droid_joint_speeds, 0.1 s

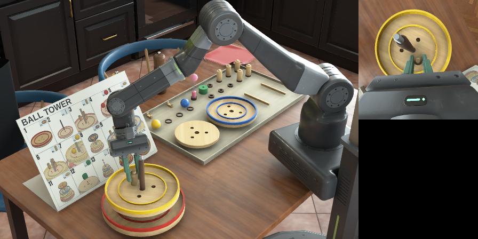R joints -77 61 58 29 67 -109, 153 615 107, -45 5 -89, 11 99 0, 21. Torso joints 478. Base. Camera -1066 1063 1152, 75 -37 -55, -44 -90 -1

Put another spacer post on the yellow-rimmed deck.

[0.00, 0.00, 0.00, 0.00, 0.00, 0.00, 0.67, 0.000, 0.000, 0.000, 0.00]
